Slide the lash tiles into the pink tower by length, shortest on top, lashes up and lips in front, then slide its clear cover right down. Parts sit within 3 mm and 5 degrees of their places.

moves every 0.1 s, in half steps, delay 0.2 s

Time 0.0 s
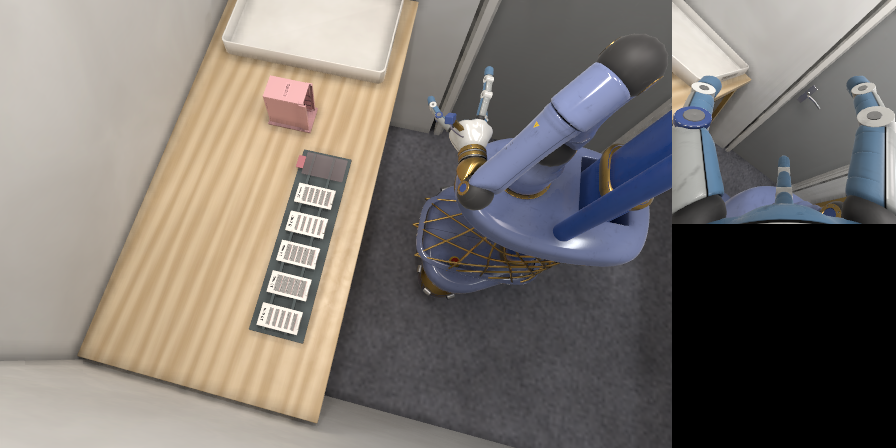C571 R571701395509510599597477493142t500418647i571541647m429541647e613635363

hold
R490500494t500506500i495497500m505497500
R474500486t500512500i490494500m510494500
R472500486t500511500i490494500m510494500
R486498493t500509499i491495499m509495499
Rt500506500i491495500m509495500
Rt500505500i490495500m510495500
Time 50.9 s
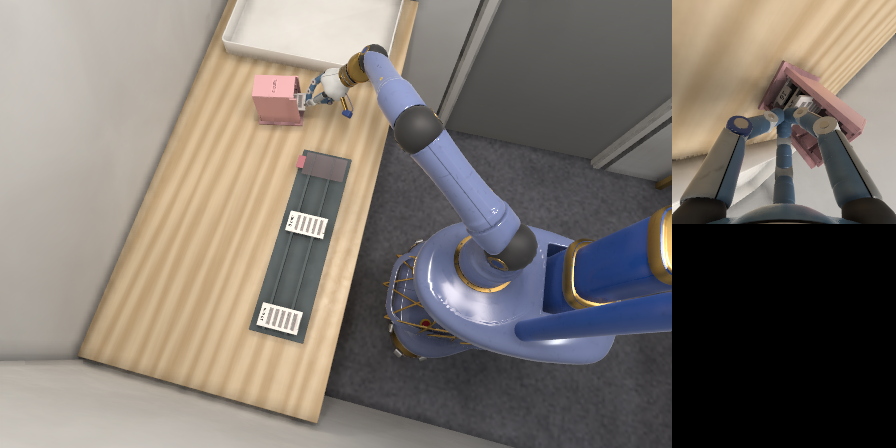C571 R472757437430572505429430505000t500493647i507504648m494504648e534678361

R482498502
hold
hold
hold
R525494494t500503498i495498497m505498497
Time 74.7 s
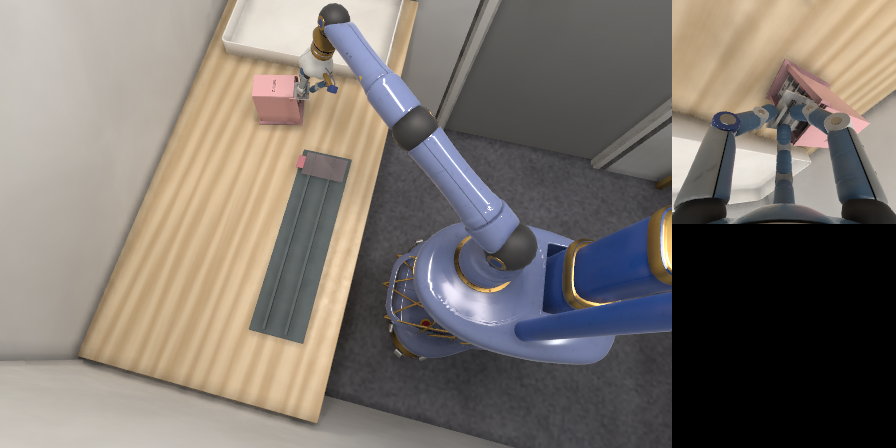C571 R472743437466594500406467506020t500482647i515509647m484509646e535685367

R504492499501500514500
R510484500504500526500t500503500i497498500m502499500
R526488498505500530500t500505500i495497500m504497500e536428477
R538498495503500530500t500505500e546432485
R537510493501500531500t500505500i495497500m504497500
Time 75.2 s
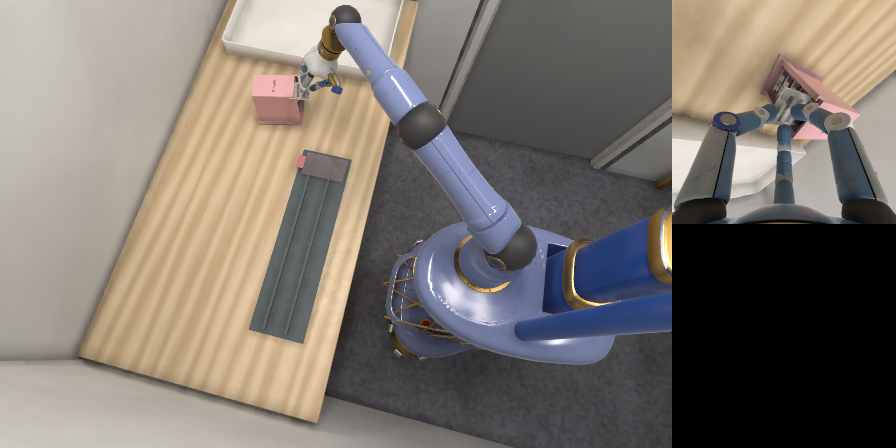C571 R475741437452588502413452506015t500484647i513508647m486508647e540674362

R530520495503500528500t500505500i495497500m504498500
R516524498502500524500t500505500i495497500m504498500
R500518500501500520500t500505500i495497499m505498500
R485512499501500512500t500505500i496498499m505497500
R475504500m505497500
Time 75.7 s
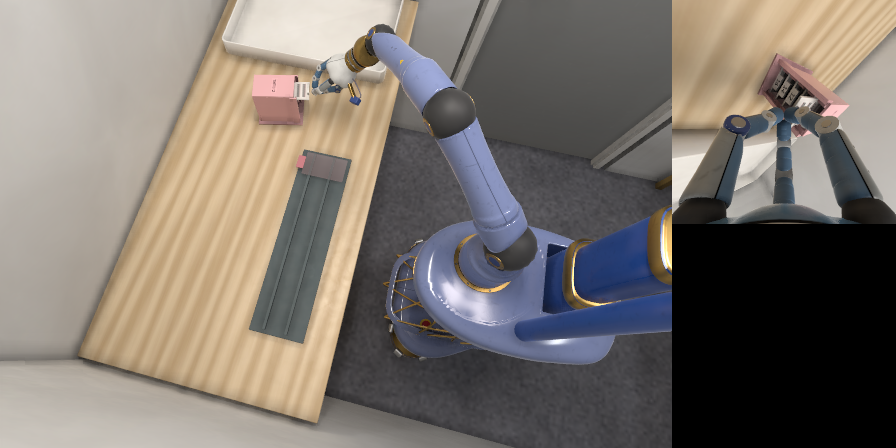C571 R480744437432573504427431505001t500492647i507504647m492505647e549666363

R467500502500500502500t500504498i494496497m504497497
R462498503t500506497i492495496m506496496
R460498505
R462498505
R472498503
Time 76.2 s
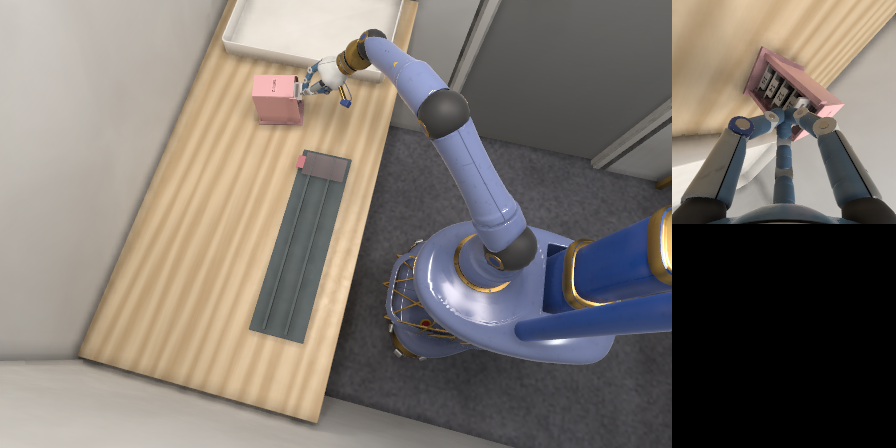C571 R471745437430571504429430505000t500493647i506504648m493504647e545670364

R482500500
R492500500
Rt500505497
Ri494497497m506497497
hold
R502500500t500505497i494498497
R526494496500498500500t500501498i498500498m502500498
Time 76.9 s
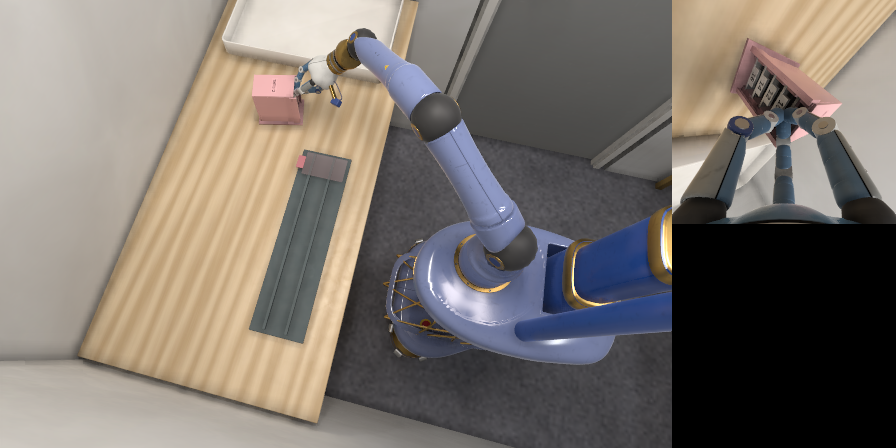C571 R467745438430571505429430505000t500492647i506503647m493503647e543672364

R550490486499496502500t500493499i506504499m496503499
R548496452500498508500t500488499i511507499m491506499
R532508416501498512500t500489500
R524512395499498515500m494504501
R524514394500500516500
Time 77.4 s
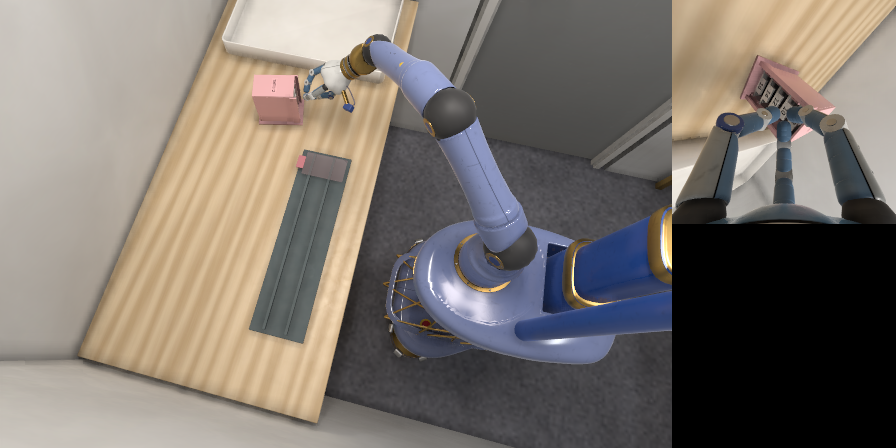C571 R476744428426567504433426504017t500482646i514509646m487508646e550661359

R525516397500506516500i501500500
R524516404499512513500
R524512428499522506500t500501500i500499500
R524510455500532502500
R524510470500534500500
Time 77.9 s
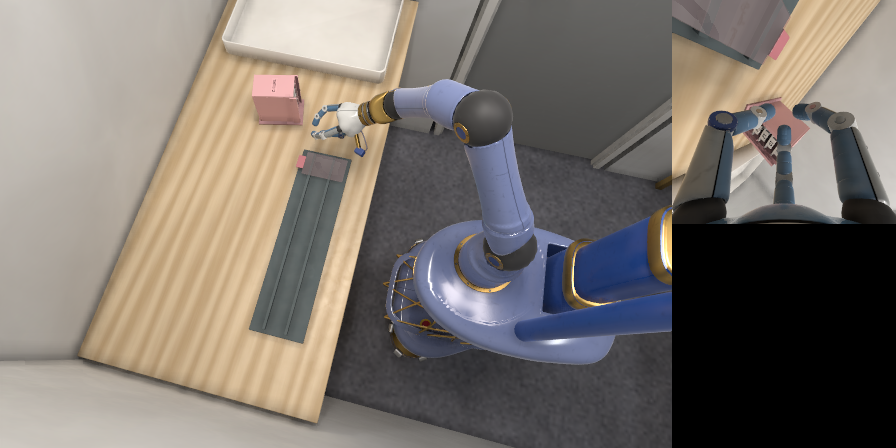C571 R482748403419557514444418510023t500480646i517510646m484510647e558649348

R522510472500536500500
R523510474500538500500
R523510474500538500500
R521508476500538500500
R521508476500538500500
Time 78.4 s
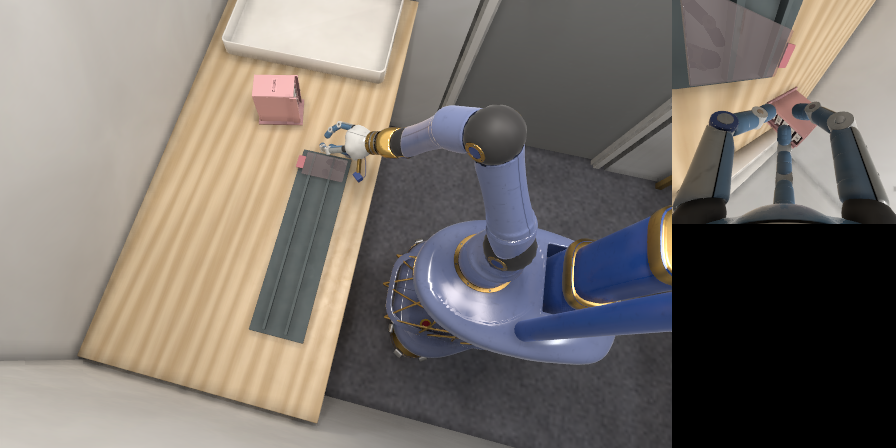C571 R489750396428556541451417528022t500481646i517510646m484510647e558644336

R521508476502538500500
R521508476502538500500
R519508477502538500500
R519508477502538501500
R519508477500538502500
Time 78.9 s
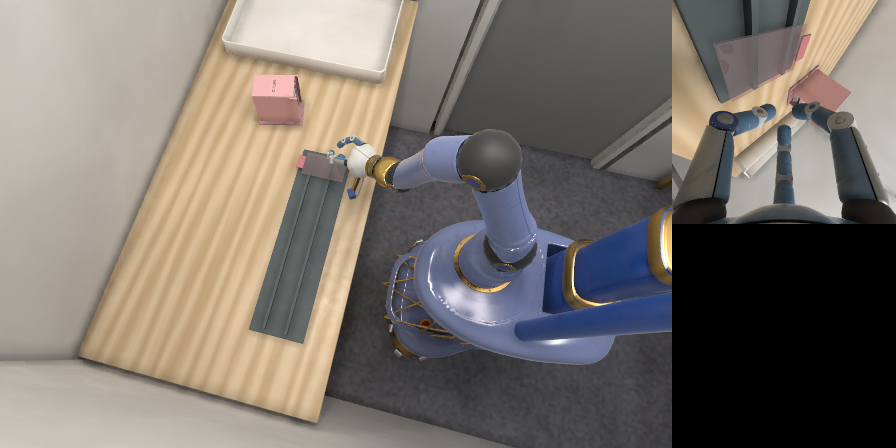C571 R496753390446556563463417542022t500481646i517510646m484510647e553643324

R520508479502540500500
R518508479502538500500
R516508480502536501500
R514506482502532501500
R511504485502526501500
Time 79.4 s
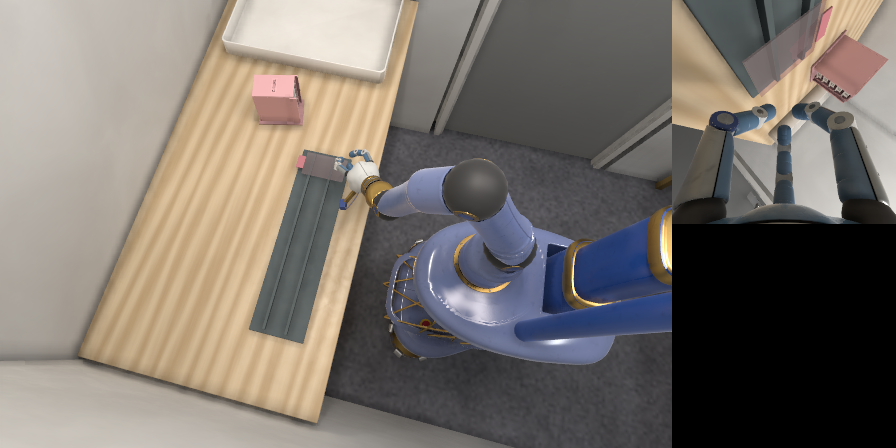C571 R503755384470555578480417551022t500481646i517510646m484510647e546646313

R504502493500514500500
hold
R500500502500502500500
hold
hold
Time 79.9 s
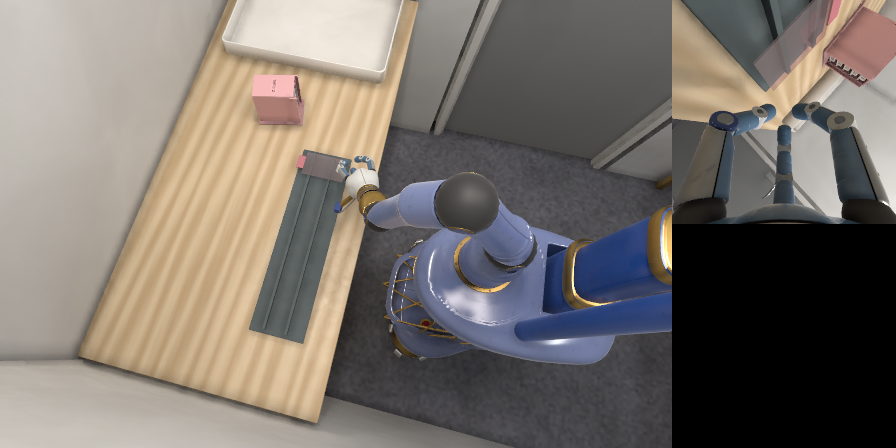C571 R504756382480555581487416553022t500481646i517510646m484510647e544647310

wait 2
R497510505
R496522509
R496526509
R496524507
R493522506
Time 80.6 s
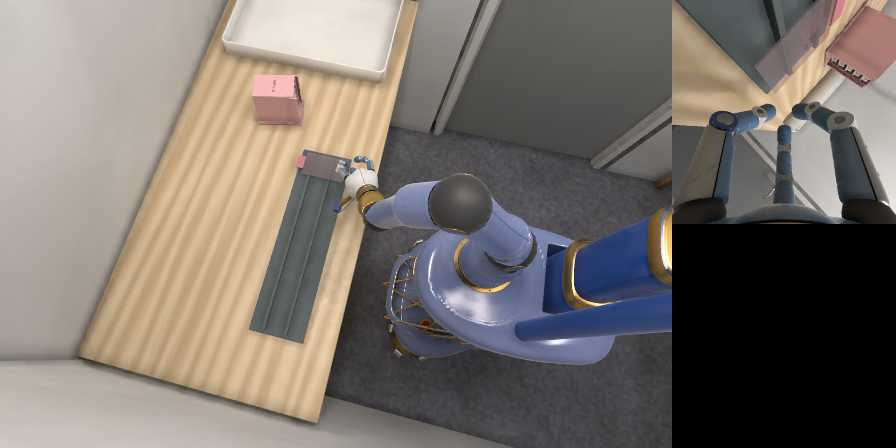C571 R504759383480555581487416553022t500481646i517510646m484510647e540650311

R489520505
R484514504
R481504505
R479498505
R479500507
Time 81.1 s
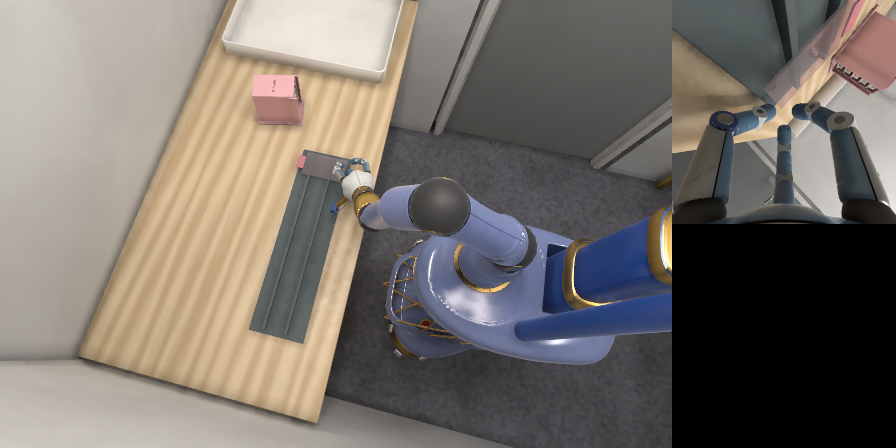C571 R501764385480555581487416553022t500481646i517510646m484510647e535654311

R477500508
R481496505t500498500i501501500m498501500
R490476500500508500500
R495460495500516502500
R472468494500522502500
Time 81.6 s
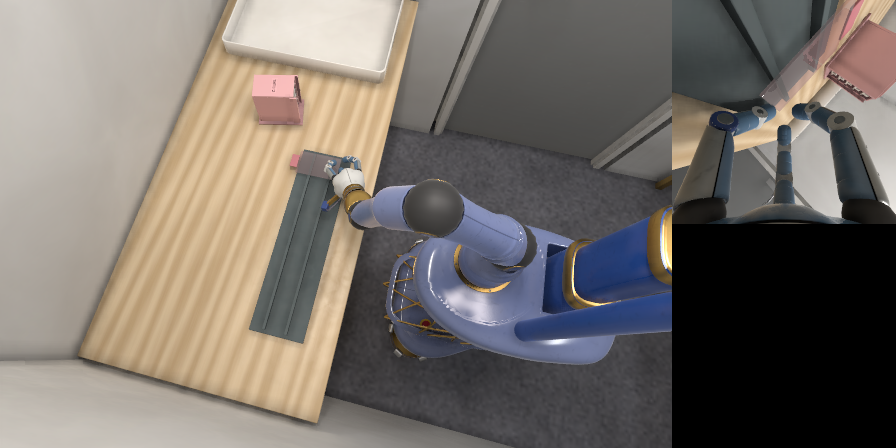C571 R495763386481555581487416553024t500480646i517510646m483510647e534654310

R441486495500528500500
R423498496498532499500
R421502496498532500500
R421504496498532500500
R419504497498532500500
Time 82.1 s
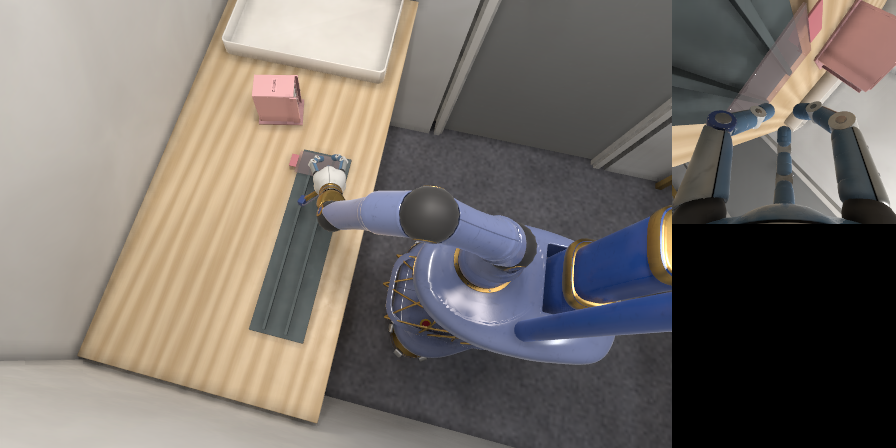C571 R483758385501556583501417556026t500479646i518510646m482511647e527661310

R421502498499532502500
R424502500499530502500
R436502499498524500500
R451502499499518502500
R473498500
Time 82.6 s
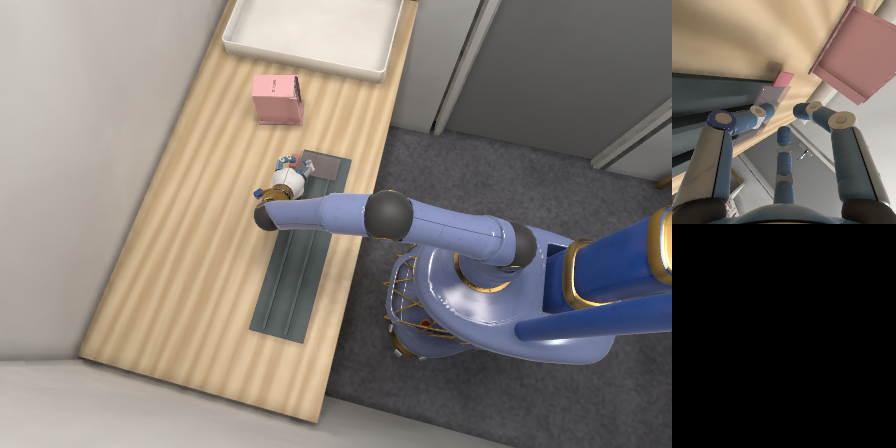C571 R463760383526558577518419556026t500479646i518510646m482511647e513682317

hold
hold
hold
R499514504500502500500
R500528508
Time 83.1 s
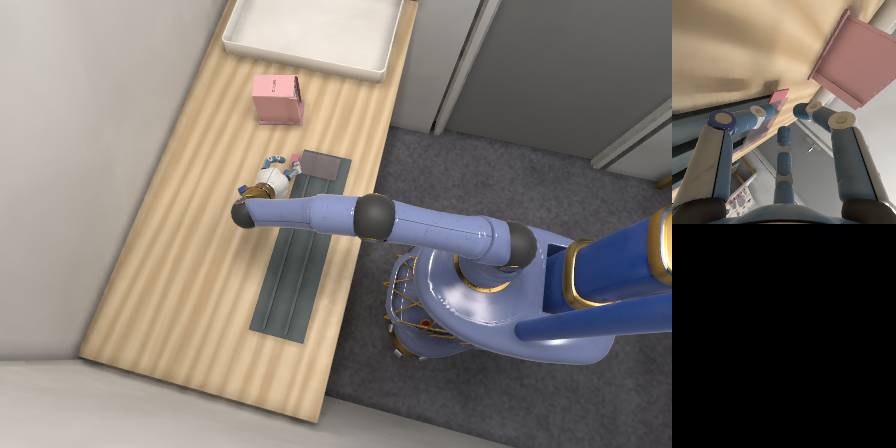C571 R458760383529559575522419555026t500479646i518510646m482511647e511687318

R500532510500502500500
R502526510
R506522515
R509518522500500500500
R513512530
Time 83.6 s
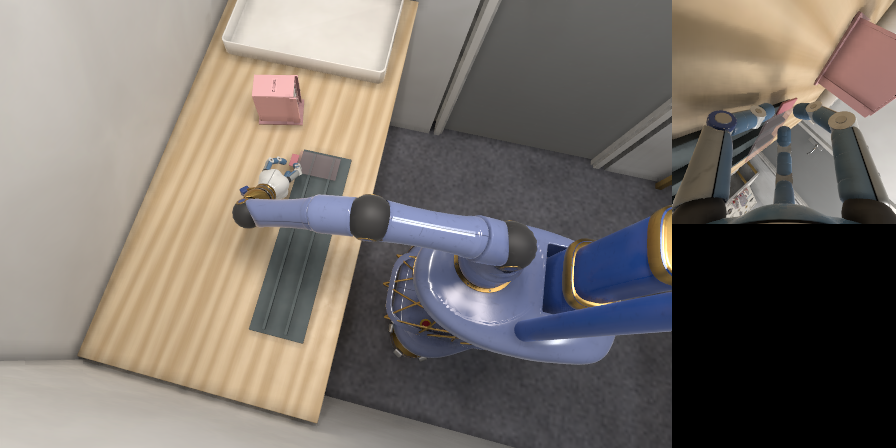C571 R458767385531559575522419554026t500479646i518510646m482511647e510692321

R514504532
R509500520
hold
hold
Rt500502500i498499500m503498500
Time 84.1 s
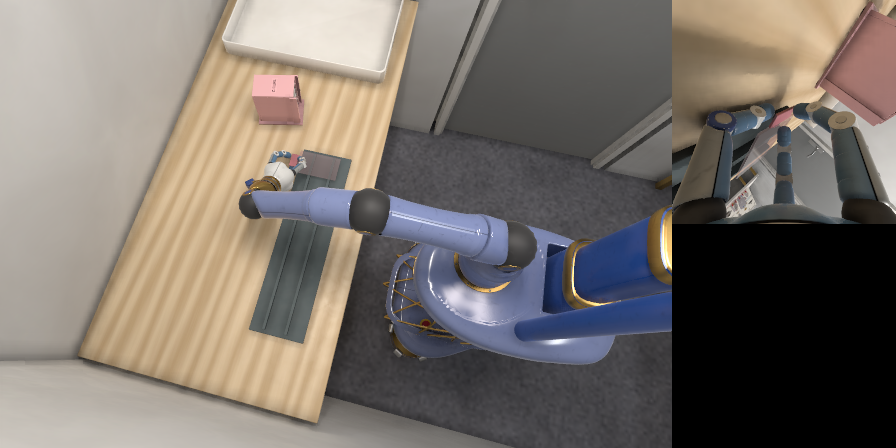C571 R461769391531559575522419554026t500479646i518510646m482511647e510692324

Rt500504500i496497500m505497500
Rt500504500
Rt500504500i496497500m505497499
Rt500504500i496498500m505497499
Rt500499500i496498500
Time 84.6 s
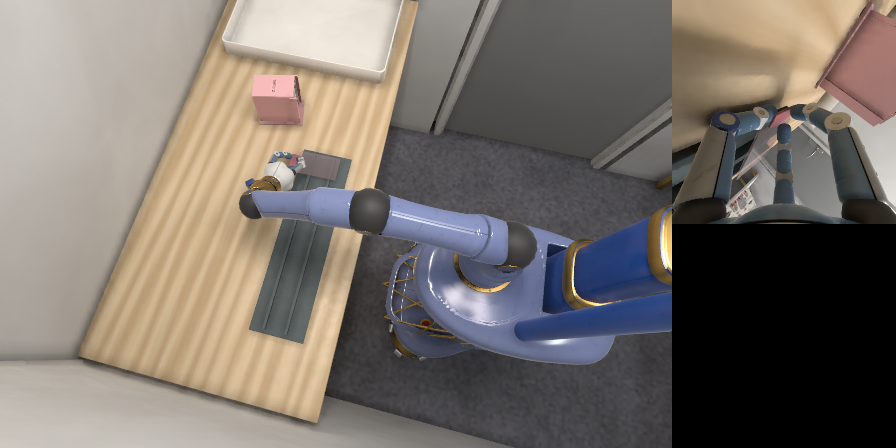C571 R461769391531559575522419554017t500483646i514508647m487509647e510692323

Rt500499500i495498500m504496500
Ri495497500m504496500
Ri500500499m504496500
Rm505496499
Rt500502499i498499499m502497498
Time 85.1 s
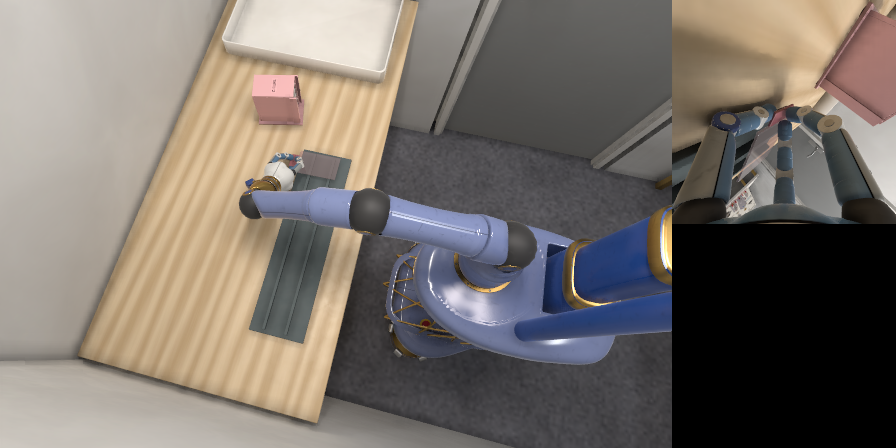C571 R461769391531559575522419554010t500481647i509505647m491506648e510692323

Rt500508497i490494496m508494494
Rt500514494i483490491m514490490
Rt500516492i482490488m517488487
hold
R500498500i483493489m516488488
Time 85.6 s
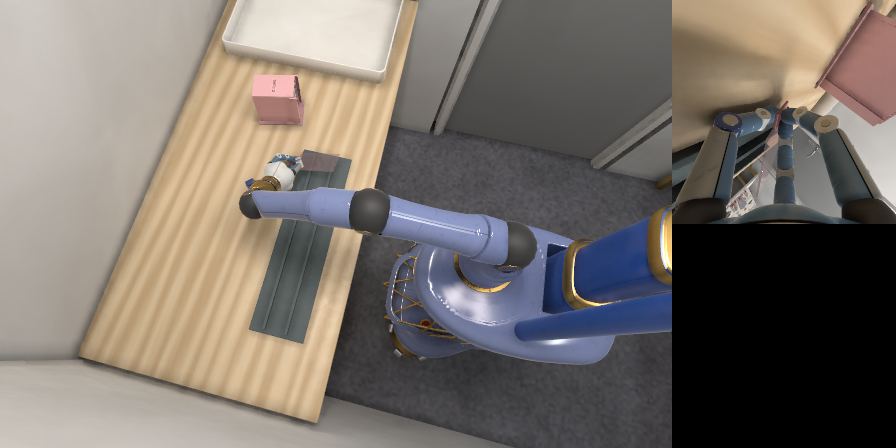C571 R461769391531559575522419554001t500486645i506501645m496505645e510692323

hold
R502498500502500500500
R502498500504500499500
R500496500506500499500t500512494
R500492500508500498500
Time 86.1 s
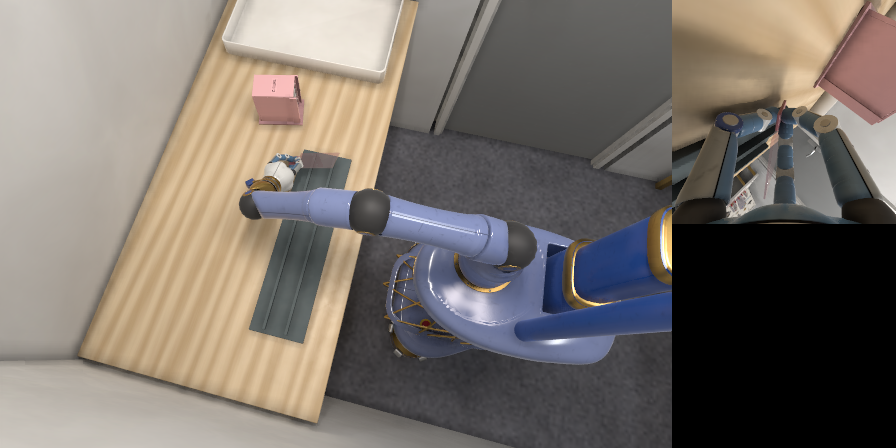C571 R461769391531557576522418553001t500487645i506501645m496505645e510692323

R501488498514500497500
R501482498521500493500
R505476497527502492500
R510470498529502491500e494518465
R513466495531500491500
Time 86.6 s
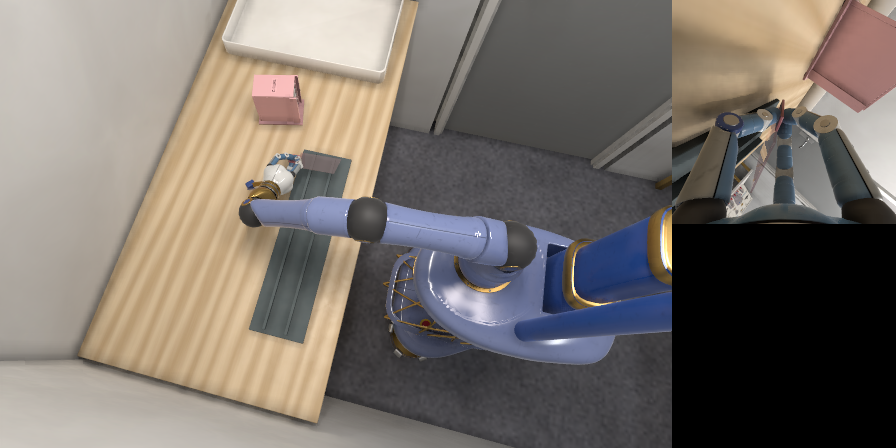C571 R462764391534543584518410539000t500487645i505501645m495503645e509695318

R515466492529500491500
R509480496519500495500
R504494499
hold
hold
